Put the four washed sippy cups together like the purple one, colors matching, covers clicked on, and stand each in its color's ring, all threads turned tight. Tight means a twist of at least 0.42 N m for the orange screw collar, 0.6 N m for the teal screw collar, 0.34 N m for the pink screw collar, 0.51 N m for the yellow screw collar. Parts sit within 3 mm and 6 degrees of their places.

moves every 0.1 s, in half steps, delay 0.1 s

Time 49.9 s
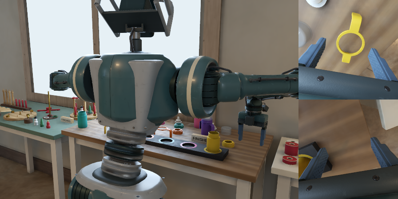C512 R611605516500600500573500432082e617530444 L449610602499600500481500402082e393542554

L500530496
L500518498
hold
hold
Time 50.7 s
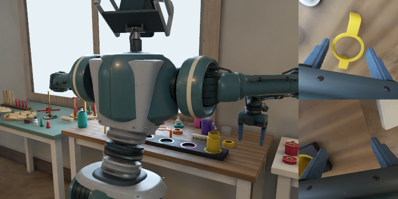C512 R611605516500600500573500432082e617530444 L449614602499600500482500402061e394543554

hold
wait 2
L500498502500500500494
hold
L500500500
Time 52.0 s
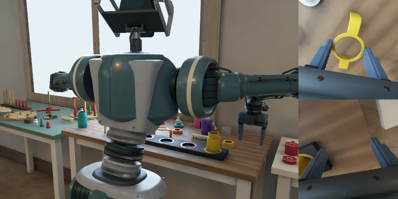C512 R612600516500600500573500432082e617528443 L450611601499600500482500402058e394542554

R539420476500500498500e501470466 L582460451500508500500
R543434476e499472466 L600466442500510500500
R535458479 L602474440500508500500e551510534
R521480487 L605476438498508500500e561508536
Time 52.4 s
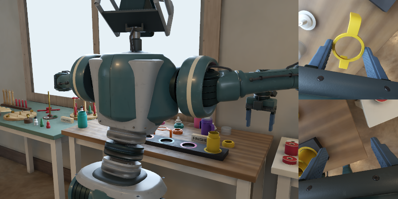C512 R619585511500600501573500432082e617523436 L468602590499600501476500403058e402544560

L607476438498510498500e573510537
L605478438500510498500
L603476438500508500500
L605476438498508500500
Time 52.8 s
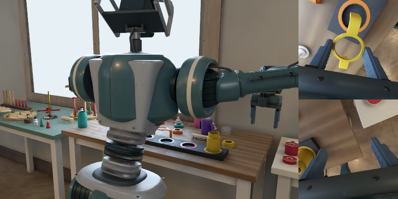C512 R621584510500600500573500432082e617522435 L491597577500600501469500405058e420546568

L605476438498510500500
L605476438500510500500
L603476438500510500500
L605476438500510500500
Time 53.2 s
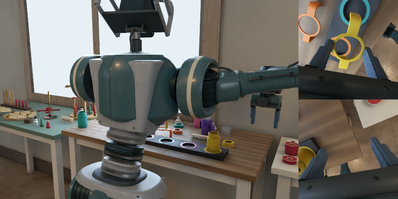C512 R621584510500600500573500432082e617522435 L514591563499600500463500407058e444547571

L605476438500508498500
L605476438500508498500e613474482
L605476438500510498500e609456476
L605476438500510498500
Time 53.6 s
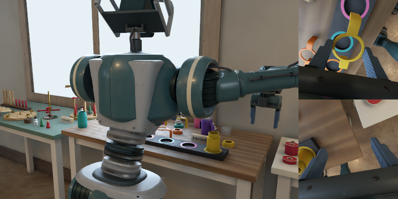C512 R621584510500600500573500432082e617522435 L537586549499600500456500410058e469541567

R500500500 L605476438500510498500
L605480438500510500500
L602492440500508500500
L584526451500506498500
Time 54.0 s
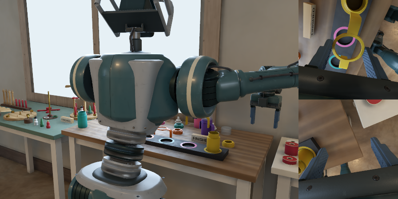C512 R621584510500600500573500432082e617522435 L561582535499600500450499413058e492536554

L561558464500506498500
L533568483
L510560496
L500536502
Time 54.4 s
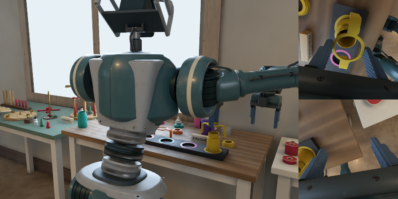C512 R621584510500600500573500432082e617522435 L572591528499600500447500415058e500540547

hold
hold
hold
L500508502
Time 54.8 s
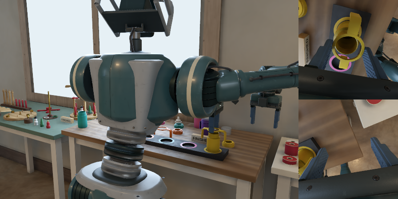C512 R621584510500600500573500432082e617522435 L572596528499600500447500415058e499542547

L502516504500502500500
L502520504
L502518502
L500518500
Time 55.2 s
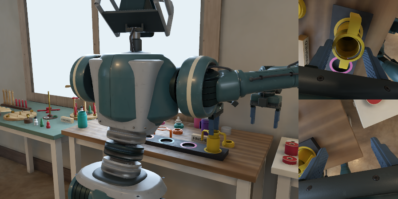C512 R621584510500600500573500432082e617522435 L572599529499600500447500415058e499544547

L500518500
L500518500
L500516500
hold
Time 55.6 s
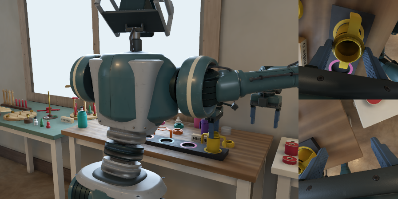C512 R621584510500600500573500432082e617522435 L572603529499600500447500415058e499546546

L500502500
hold
hold
L500502500500500500511
hold
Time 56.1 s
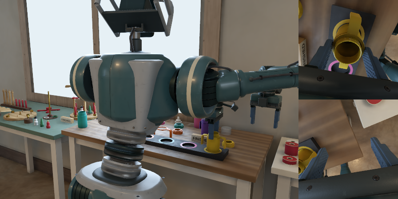C512 R621584510500600500573500432082e617522435 L572604529500600500447500415062e499546546

hold
hold
R496506510 L500486500
R489516526 L500464500
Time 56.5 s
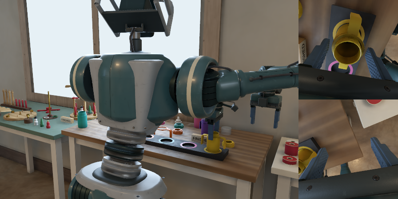C512 R621584510500600500573500432082e617522435 L572604529499600500447500415069e499546546

R478530547 L481454515500500500467
R469544567 L450462544
R463552583 L427478567
R460556588 L415498577
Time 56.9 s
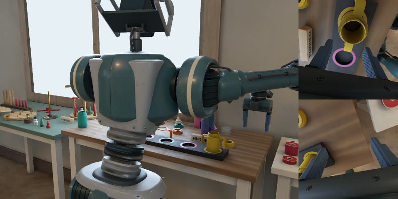C512 R615593524500600500573500432082e615525451 L562595538500600501447500415048e490542556

R460558588 L413510579
R458558588 L411516579e402514548
R458556588 L411516579e404516538
R461554586 L411514581
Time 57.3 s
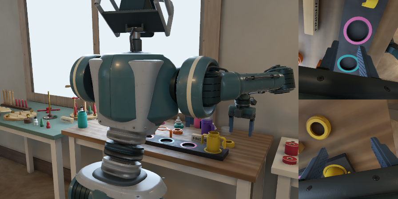C512 R606606544500600500573499432082e607532472 L543598555500600500447500415036e469545567

R467546575 L413514581
R476536557 L411516581
R487522533 L411514581
R495508514 L411514581
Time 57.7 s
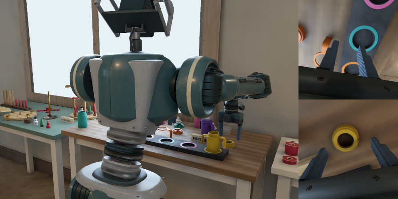C512 R600614557500600500573499432082e598539485 L523601573500600500447500415036e448545571

L409514580
R500498500500500502500 L409516580
L411516583
R500502500500500500500 L411514581
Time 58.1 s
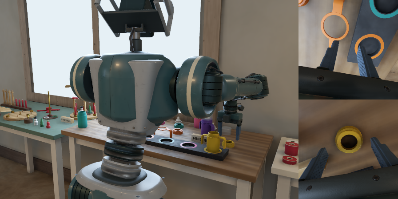C512 R600614557500600500573500432082e597539485 L503604591500600500447500416036e432545570

L411514581
R500500498 L411514581
L413514581
L415514579
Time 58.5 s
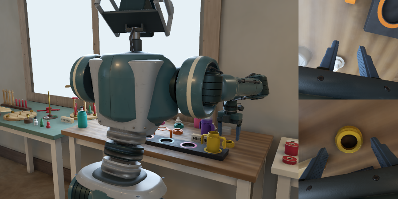C512 R600614557500600500573500432082e597539485 L484607609500600499447499415036e421544568

L425512567
L442508550
L465506529502500500500
L486502511
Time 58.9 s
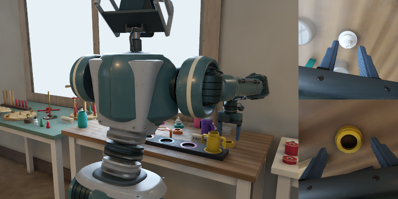C512 R600614557500600500573500432082e597539485 L471609620500600499447500416036e419544568

L498500504
hold
hold
R500518500 L500502498500508500500
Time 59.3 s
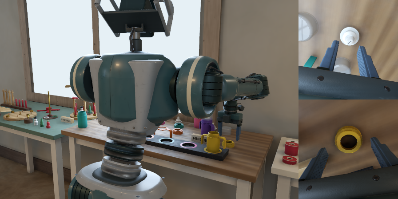C512 R600614557500600500573500432082e597539485 L471609621500600500447500415036e419544568

R500536500 L500504498500520500500
R502544498 L500506500500534502500
R502538500 L500508500500546502500
R500524500500498500500 L500510498502558500500
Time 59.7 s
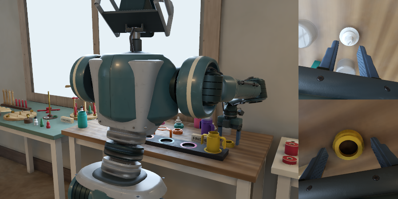C512 R601621557500600500573500432082e596542486 L471610621500600500431500427036e419545568

L500512498502564500500
L500512498500556502500
L500516498500542502500
L500528500500524500500
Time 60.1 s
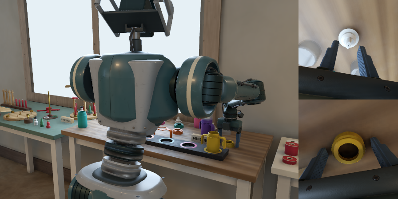C512 R601623557500600500574500433082e595544486 L471614620499600500406500466036e419546567

R500500500500500500470 L500538500500508500472
L500526500500502500500
L500508500
hold
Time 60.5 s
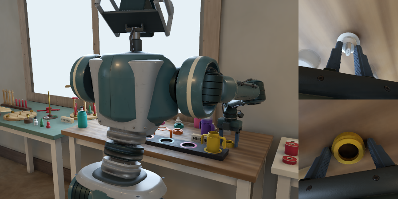C512 R601623557500600500574500433061e595544486 L471619620500600500405500470014e420548567

hold
hold
hold
R500500500500500500492 L500500500500500500496
L500500500500500500504
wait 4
R500480498 L504478496500498500500
R500458492500498500500 L514456489
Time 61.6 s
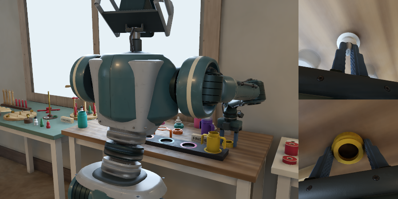C512 R601623557500600500574500433058e596543486 L471619620500600500405500470011e419547567

R499436472500490500500 L537444467500492500500
R498428450500484500500 L562448444500488500500e506478506
R495432426500476500500 L581456429500484500500
R494444406498468500500 L587468421498482500500
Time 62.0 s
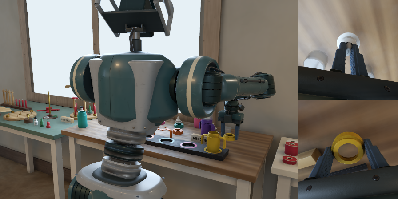C512 R600609549500600501580500440058e606533475 L481607611499600501407500463011e421543568

R494458396498462500500e548462404 L589476419498482498500
R492468390498462502500e540470404 L589476419498482498500
R492474388498462502500 L589476419498482500500
R492480388498460500500 L589478421500482500500
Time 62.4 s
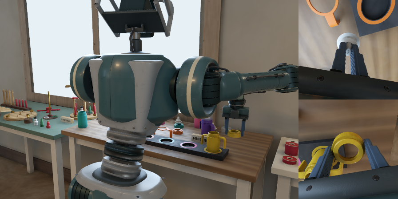C512 R598600526500600501593500464058e615527453 L500601593500600500413500451011e431543571

R493486386498460500500 L591478420500482500500
R492492388498460500500 L589478419498482498500
R494506396498464502500 L589478421498482498500
R494520410500468500500 L589478419500482500500
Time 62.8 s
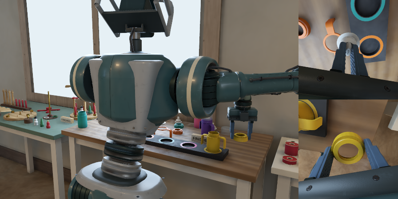C512 R596597502500600500600500493058e617528429 L520596576500600500421500439011e448543571

R496534440500478500500 L589478421500482500500
R497540468498488500500 L589478421500482498500
R499528486 L591478422498482498500
L591478420498484500500
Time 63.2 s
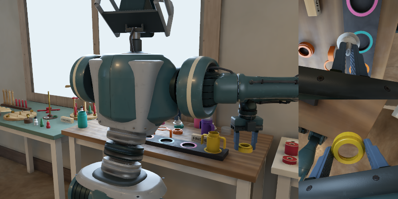C512 R595604491500600500600500507058e616530422 L540591558500600500430500429011e468542567

L589476419500484500500
L587478421500482498500
L587482421500482498500
L583488425500484498500
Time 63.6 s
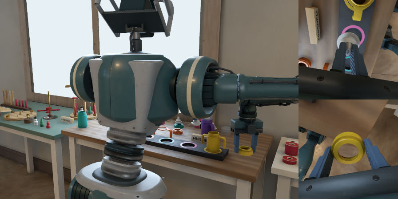C512 R595605490500600500600500507058e616530422 L557587543499600500438500421011e484539560

L564504443500488500500
L544518462500492500500
L521516483500496498500
L506506496
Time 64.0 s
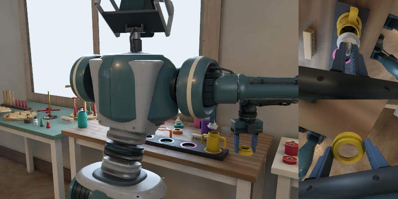C512 R595605490500600500600500507058e616530422 L572588529499600500446500416011e500538547

hold
hold
L498510502
L498520504500502500500
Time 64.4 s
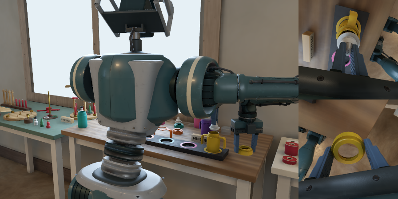C512 R595605491500600500600500507058e616530422 L572588529500600500447500415011e499539548

L498522504
L500520502
L500516500
L500512500
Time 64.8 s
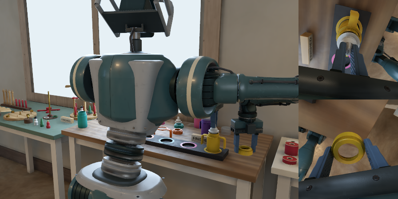C512 R595605491500600500600500507058e616530422 L572593530500600500446500416011e499541548

L500508500
hold
hold
L500500500500500500513
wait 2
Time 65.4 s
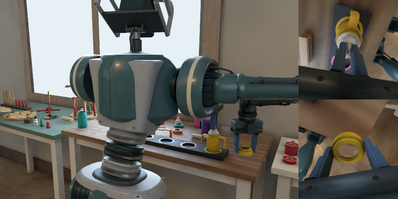C512 R595605491500600500600500507058e616530422 L572594529500600500446500416011e499541548

hold
hold
hold
hold
hold
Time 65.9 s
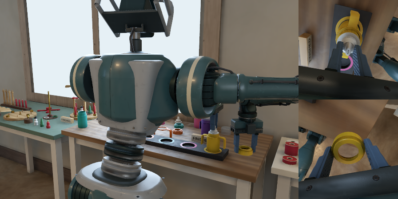C512 R595605491500600500600500507058e616530422 L572594529500600500446500416024e499541548

L498502500498500496500
L496504502494500490500
R496488508500498500500 L492506506487500481500
R487466524500496500500e503482520 L488510508481500471500
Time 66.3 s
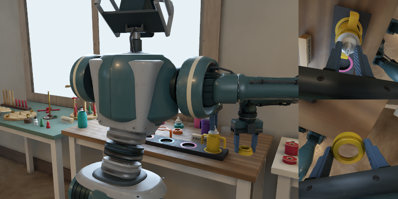C512 R595604491500600500600500507058e616530422 L571595530505600497446500416024e494544552

R474450547500492500500e504474552 L482512511474500459500
R459442572500486500500e503470582 L477514513466500449500
R448442592500482500500 L473516515462500442540
R444444600500482500500 L471512517460500436540
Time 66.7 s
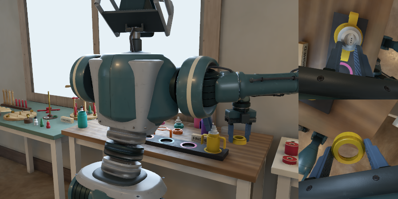C512 R588593503500600500599500515058e617524439 L567597532537590476446500416024e470558562

R442454602500482502500 L469508517459500434540
R444470600500482500500 L467506519460500436540
R455496580502486500500e468490589 L469506519464500441539
R474526545502492500500 L473508517468498447500
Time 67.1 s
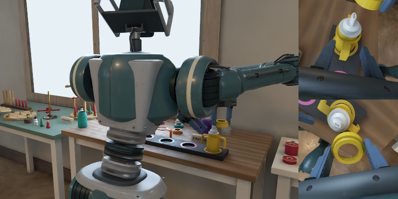C512 R576585525500600499596500528058e611520463 L560599536572551454446500416057e444578557

R491534518 L492518506476498459500
R498520504 L518532491485500473500
L535538479493500486500
L535534477
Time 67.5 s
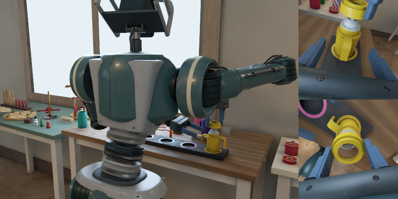C512 R574590529500600500595500530058e610522465 L560604536583522449447500415082e443590546

L525524483
hold
L502502500
hold
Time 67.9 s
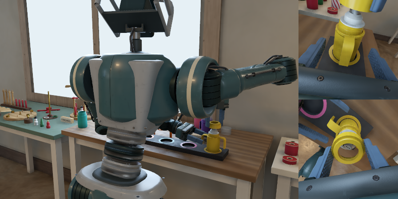C512 R574590529500600500595500530058e610522465 L565608533583521449448500415082e446591544

hold
R500516502 L514502493
R500530504 L529504483
R500530502 L535506477
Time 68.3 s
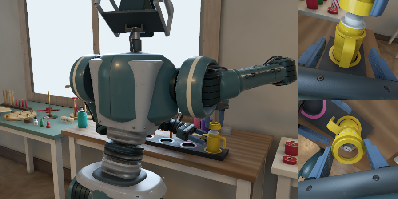C512 R574593530500600500595500530058e610524466 L568608531583521449447500415082e449592544

R500522500 L537506477498502500500
R500518500 L535506479
R500516502 L531504483
R500512502 L518502491
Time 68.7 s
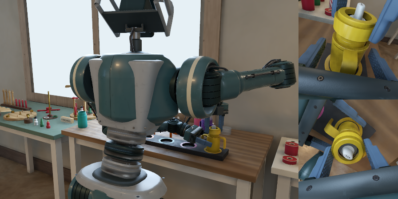C512 R574597530500600500595500530058e610526467 L575609527583521448447500415082e457592541

R500508500
hold
L500502500500500500468
hold
L500500500
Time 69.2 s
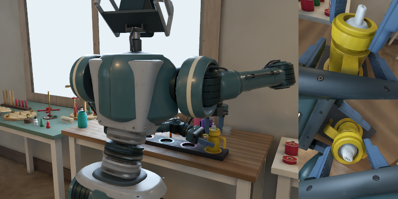C512 R574598530500600500595500530058e610526467 L576609526583521448447500415077e457592541

hold
hold
hold
hold
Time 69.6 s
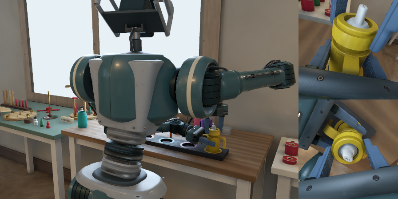C512 R574598530500600500595500530058e610526467 L576609526583521448447500415057e457592541

hold
R502504500500524500500 L500500500500500500490
R502504500500552500500
R502506500500582500500
R502506500500606500500e500496500
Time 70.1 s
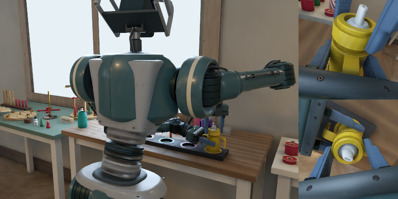C512 R574598530500600500600500495058e610526467 L576609526583521448447500415056e457592541

R502506500500618500500
R502506500500618500500
R502506500500618500500
R502506498500620500500e500500500
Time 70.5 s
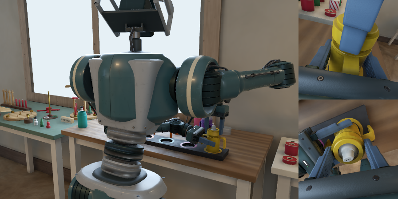C512 R574598530500600500560500420058e610526467 L576609526583521448447499415056e457592541

R502506498500618500500
R502506498500618500500
R502506498500620500500e500494498
R502506498500620502500
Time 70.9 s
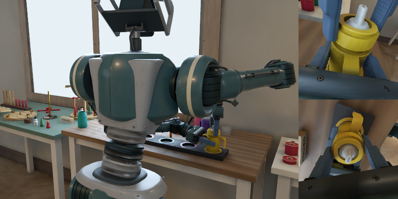C512 R574598530500600500475500403058e610525467 L576609526583521448447500415056e457592541

R500506500500618500500
R500506500498618500500
R500506498500618500500
R500506498500618500500e500496500
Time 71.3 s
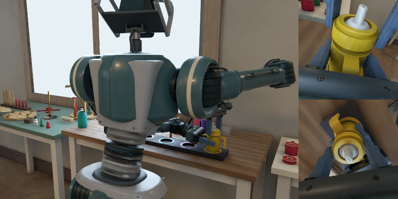C512 R574598530500600500409500458058e610525467 L576609526583521448447500415056e457592541

R500506500500618502500
R500506500500618502500
R500506500500618502500
R500506500500618502500e498494502
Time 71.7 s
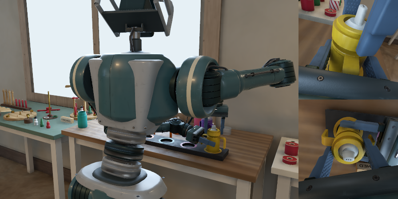C512 R574598529500600500410500543058e610525467 L576609526583521448447500415056e457592541

R500506500500620502500
R500506500500618500500
R500506500500620502500
R500506500500618502500
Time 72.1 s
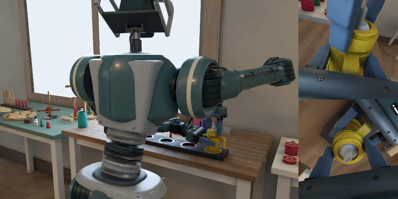C512 R574599530500600500476500597058e609523467 L576609526583521448447500415056e457592541

R502506500500618502500
R502506500500614500500e500496500
R502506500500596500500
R502506500500568500510
